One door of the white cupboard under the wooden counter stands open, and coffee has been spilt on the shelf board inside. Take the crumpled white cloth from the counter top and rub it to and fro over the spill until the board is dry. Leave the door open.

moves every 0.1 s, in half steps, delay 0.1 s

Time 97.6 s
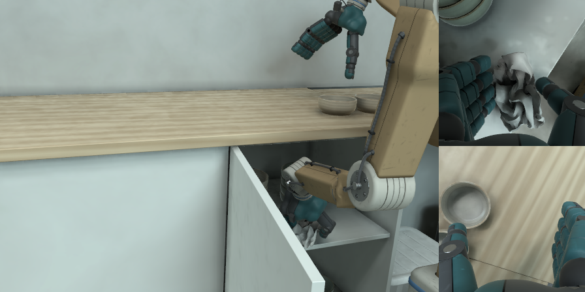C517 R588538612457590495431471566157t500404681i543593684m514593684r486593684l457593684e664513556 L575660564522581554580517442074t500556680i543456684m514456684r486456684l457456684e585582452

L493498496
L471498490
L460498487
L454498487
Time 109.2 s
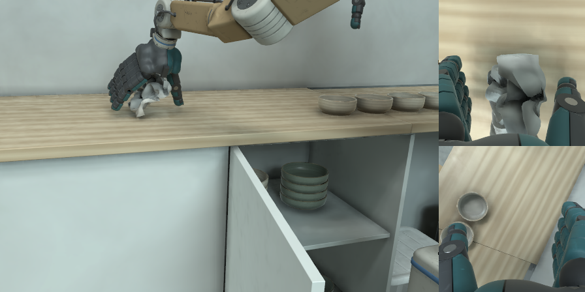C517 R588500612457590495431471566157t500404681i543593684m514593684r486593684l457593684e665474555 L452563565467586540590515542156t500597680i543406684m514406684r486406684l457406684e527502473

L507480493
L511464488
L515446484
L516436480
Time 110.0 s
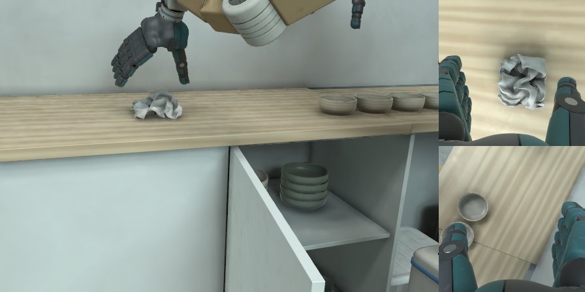C517 R588500612457590495431471566157t500404681i543593684m514593684r486593684l457593684e665474555 L458544559467585540589515542156t500597680i543406684m514406684r486406684l457406684e522502462

L537434452497500494500
L537438452
L535444456497502497500
L530456462496502496500
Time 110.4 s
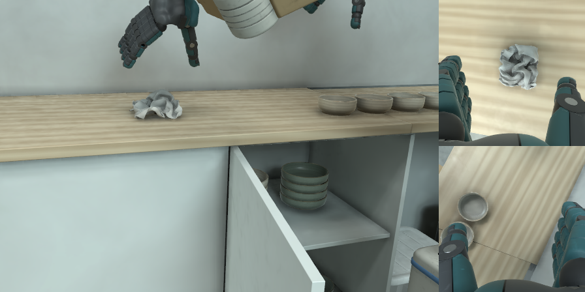C517 R588500612457590495431471566157t500404681i543593684m514593684r486593684l457593684e665474555 L465531549468586539590514542156t500597680i543406684m514406684r486406684l457406684e517498450

L518472478
hold
hold
hold
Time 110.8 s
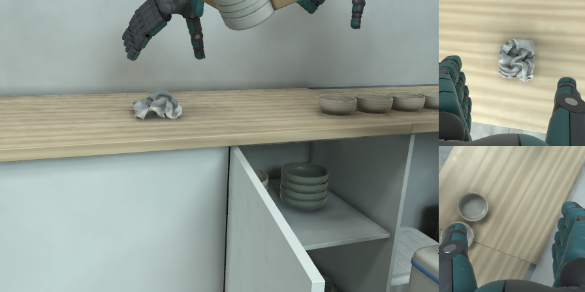C517 R588500612457590495431471566157t500404681i543593684m514593684r486593684l457593684e665474555 L468526546470587538590514541156t500597680i543406684m514406684r486406684l457406684e515495445

hold
L503494494
hold
hold
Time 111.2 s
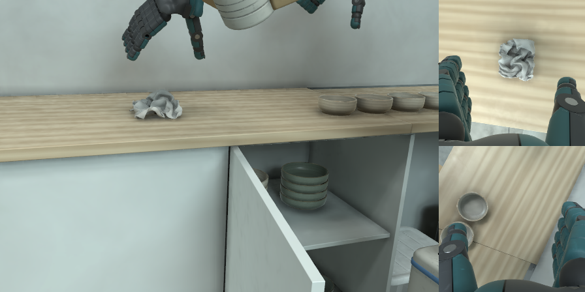C517 R588500612457590495431471566157t500404681i543593684m514593684r486593684l457593684e665474555 L468526546470588538590513541156t500597680i543406684m514406684r486406684l457406684e514494445

hold
hold
hold
hold
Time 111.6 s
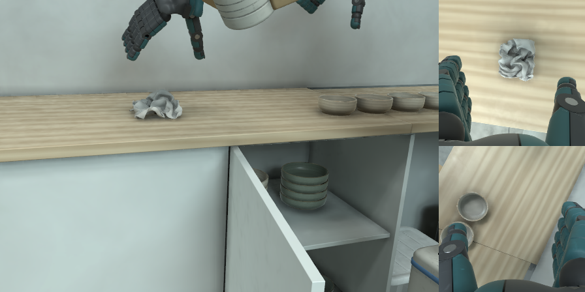C517 R588500612457590495431471566157t500404681i543593684m514593684r486593684l457593684e665474555 L468526546470588538590513541156t500597680i543406684m514406684r486406684l457406684e514494445

hold
hold
hold
hold
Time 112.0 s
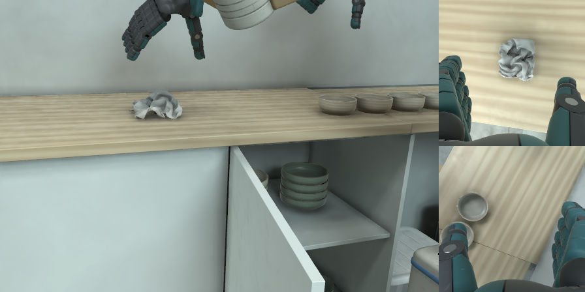C517 R588500612457590495431471566157t500404681i543593684m514593684r486593684l457593684e665474555 L468526546470588538590513541156t500597680i543406684m514406684r486406684l457406684e514494445

hold
hold
hold
hold
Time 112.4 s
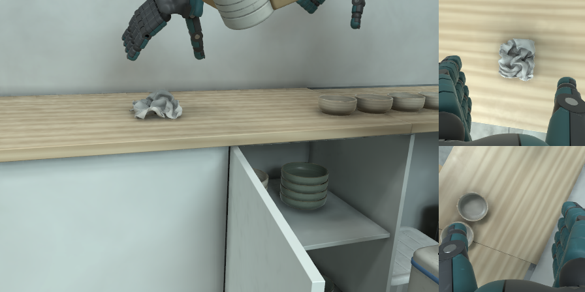C517 R588500612457590495431471566157t500404681i543593684m514593684r486593684l457593684e665474555 L468526546470588538590513541156t500597680i543406684m514406684r486406684l457406684e514494445

done
